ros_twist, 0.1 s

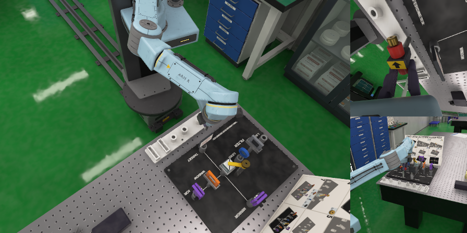R 695 -27 120, -21 0 -98, 98 -6 -21, 21. Camera 1010 -309 860, -44 22 -87, 40 92 3

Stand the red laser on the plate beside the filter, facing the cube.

twist: {linear: {x: 0.040, y: 0.097, z: 0.047}, angular: {x: 0.02, y: -0.03, z: -1.18}}
gripper: {position: 0.000}
